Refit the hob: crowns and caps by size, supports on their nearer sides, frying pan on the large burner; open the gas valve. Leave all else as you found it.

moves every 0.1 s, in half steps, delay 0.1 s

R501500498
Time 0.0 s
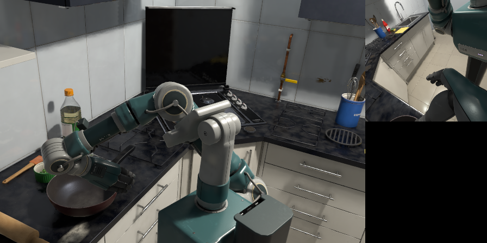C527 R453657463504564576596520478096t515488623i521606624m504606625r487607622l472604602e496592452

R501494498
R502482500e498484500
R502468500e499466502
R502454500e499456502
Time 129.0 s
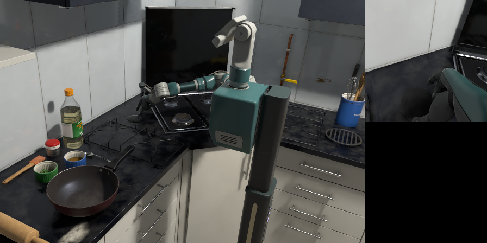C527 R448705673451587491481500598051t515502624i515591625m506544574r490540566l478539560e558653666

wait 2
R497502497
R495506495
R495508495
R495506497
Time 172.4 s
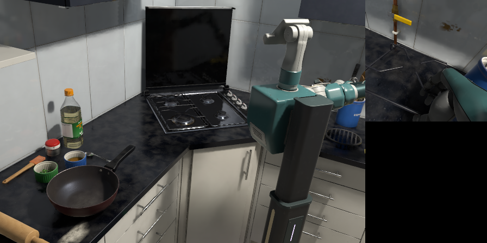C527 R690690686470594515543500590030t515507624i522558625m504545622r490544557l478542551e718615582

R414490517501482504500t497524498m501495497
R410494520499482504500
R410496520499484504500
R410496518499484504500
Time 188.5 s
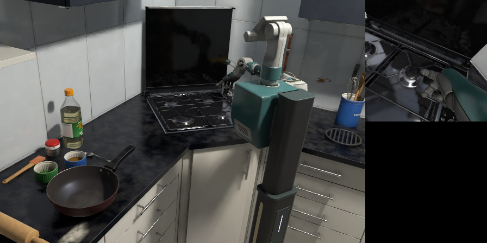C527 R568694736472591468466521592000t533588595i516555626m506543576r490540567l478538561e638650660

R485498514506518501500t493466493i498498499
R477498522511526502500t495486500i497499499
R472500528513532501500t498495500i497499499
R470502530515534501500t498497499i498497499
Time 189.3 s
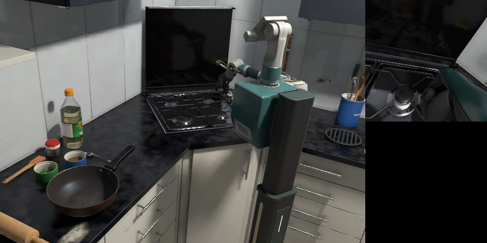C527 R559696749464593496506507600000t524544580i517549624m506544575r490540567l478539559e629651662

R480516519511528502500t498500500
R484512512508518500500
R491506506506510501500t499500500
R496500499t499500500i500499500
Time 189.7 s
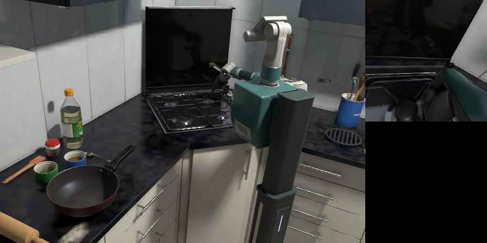C527 R555700753464593508524501597000t522544580i518546624m506544575r490540567l478539559e622652662

R501498496500502500500
R501498496i500501501
Ri500502501
hold
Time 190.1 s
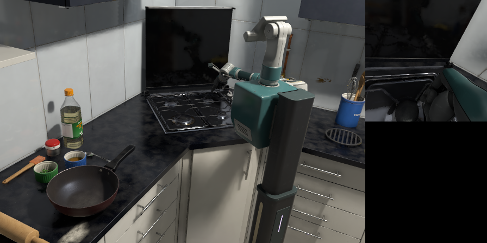C527 R555700754464593509525501597000t521544580i518546624m506544575r490540567l478539559e622652662

R499500496
R501506496
R501510496
R501510496
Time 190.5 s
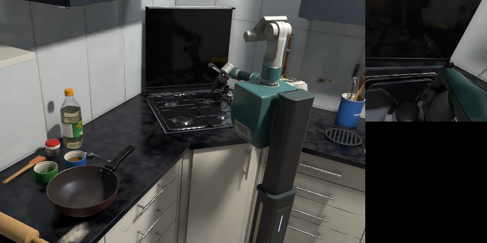C527 R555701754464593509525501597000t521544580i518548625m506544575r490540567l478539559e622653662

R499510496
R499510496
R499510496
R499510496
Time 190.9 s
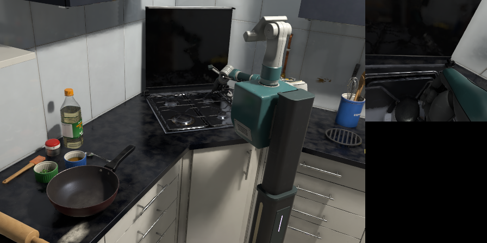C527 R555704754464593509525501597000t521544580i518548625m506544575r490540567l478539559e622654662

R499510496
R499508496
R499508496
R499504494
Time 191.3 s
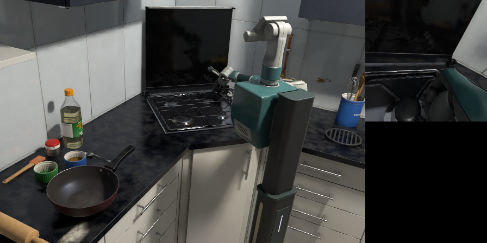C527 R555706754463593509525501597000t521544580i518548625m506544575r490540567l478539559e621655661

R496502493
R498498490
R498498490
R498498492
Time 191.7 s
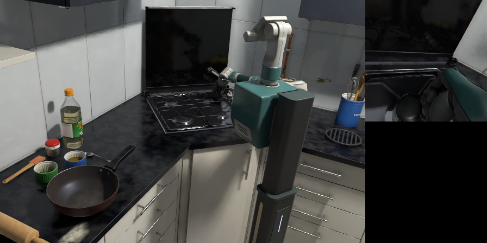C527 R554706753464593509525500597000t521544580i518548625m506544575r490540567l478539559e622655661

R498498492
R498498492
R500498492
R498498492
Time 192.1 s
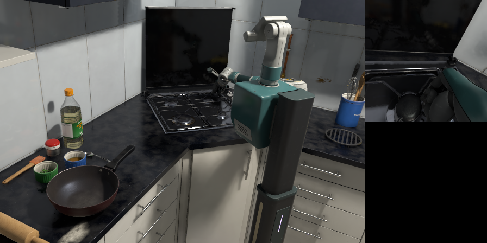C527 R554707752464593509525500597000t521544580i518548625m506544575r490540567l478539559e622655661

hold
R499496496
R502492500
R502488500
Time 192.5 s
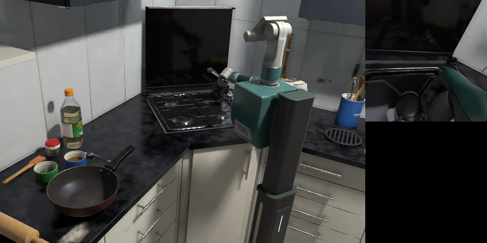C527 R554706752464593509525501597000t521544580i518548625m506544575r490540567l478539559e623655661

R501488498
R501486496
R501486496
R500486498
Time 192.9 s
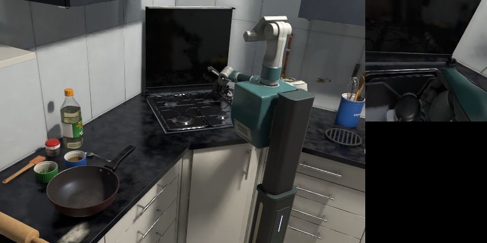C527 R554704752463593509525500597000t521544580i518548625m506544575r490540567l478539559e623654661

R500486498
R499486496
R501486496
R499486496
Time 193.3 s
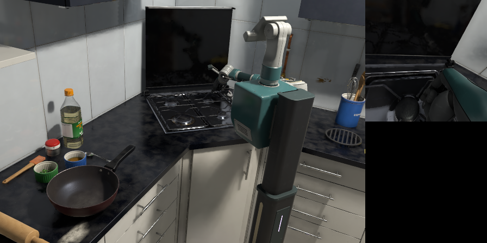C527 R554702752464593509525501597000t521544580i518548625m506544575r490540567l478539559e624653662

R499486496
R499486496
R499486496
R499486496
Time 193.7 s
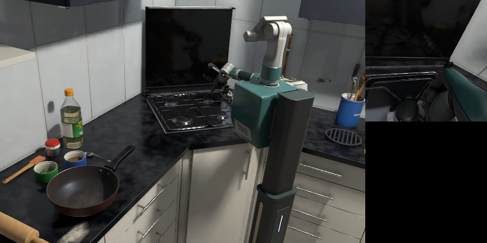C527 R554699752464593509525500597000t521544580i518548625m506544575r490540567l478539559e624652662

R499488496
R500486498
R499486496
R499486496
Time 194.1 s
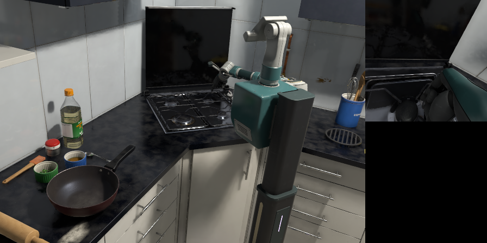C527 R554696752464593509525501597000t521544580i518548625m506544575r490540567l478539559e624651662

R501486496
R501486498
R499486496
R499486496
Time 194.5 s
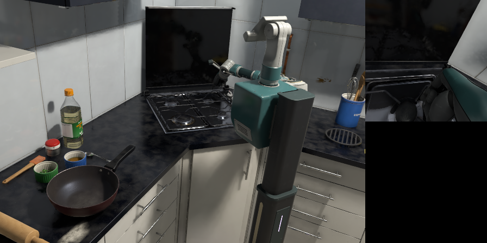C527 R554694752464593509525501597000t521544580i518548625m506544575r490540567l478539559e625650662

R499486496
R499486496
R499486496
hold
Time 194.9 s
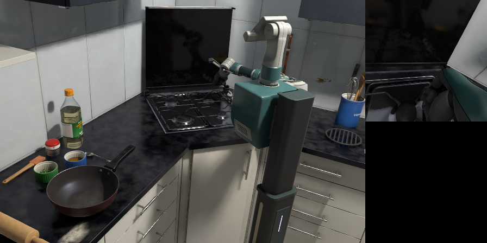C527 R554691752463593509525501597000t521544580i518548625m506544575r490540567l478539559e625649663

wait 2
Ri500501501
Rt499500511i499512503m500500506r500500501
Rt497490531i499527504m499505524r500499518l501498509
Rt495464542i502547501m498529544r498515543l500504532
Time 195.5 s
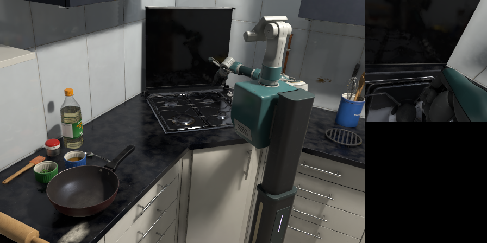C527 R554691752463593509525501597000t521544586i517554626m506543578r490540568l478538560e625649663

Rt495446531i503546498m498552542r498546553l496532547
Ri504532496m499551525r498560536l496563534
Ri503518496m500536507r500547512l496555512
Rt500491498m500517500l496531496
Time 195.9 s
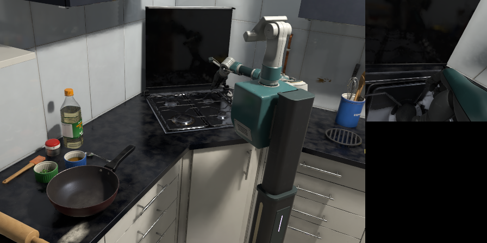C527 R554691752463593509525501597094t515491624i521602625m504599626r488594624l474591608e625649663

Rr500513498l498513494
hold
Rl499506497
Rl500503498
